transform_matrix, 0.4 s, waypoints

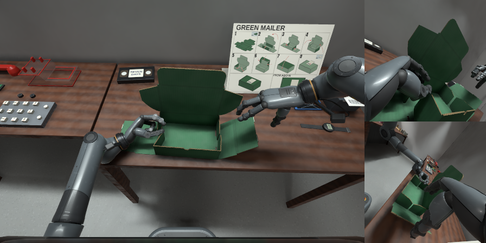R 458 -237 181, 3 26 -97, 11 96 26, 96, tips 17 -13 122, 29 102 125, 6 107 124, -13 40 67. L 495 78 77, -3 -99 -15, -96 7 -28, 12, tips 19 -35 122, 25 -61 124, 6 -66 124, -13 -41 61. Base. Head 0 54. Camera 121 0 638, 58 0 -81, 0 -100 0
right matrix: -0.993 0.115 0.034 0.458 0.120 0.959 0.258 -0.237 -0.003 0.261 -0.965 0.181; gripper: 0.096; thumb: 0.017 -0.013 0.122; index: 0.029 0.102 0.125; middle: 0.006 0.107 0.124; ring: -0.013 0.040 0.067
left matrix: -0.293 -0.956 -0.032 0.495 -0.137 0.075 -0.988 0.078 0.946 -0.285 -0.152 0.077; gripper: 0.012; thumb: 0.019 -0.035 0.122; index: 0.025 -0.061 0.124; middle: 0.006 -0.066 0.124; ring: -0.013 -0.041 0.061
base: 0.000 0.000 0.000
head: 0.001 0.949

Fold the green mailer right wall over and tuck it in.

right matrix: -0.993 0.112 0.042 0.458 0.120 0.941 0.317 -0.251 -0.004 0.320 -0.948 0.171; gripper: 0.083; thumb: 0.017 0.002 0.124; index: 0.028 0.097 0.124; middle: 0.006 0.098 0.124
left matrix: -0.276 -0.960 -0.036 0.495 -0.136 0.076 -0.988 0.078 0.951 -0.268 -0.152 0.071; gripper: 0.014; thumb: 0.017 -0.032 0.123; index: 0.025 -0.062 0.124; middle: 0.006 -0.065 0.124; ring: -0.013 -0.040 0.062
head: -0.001 0.950
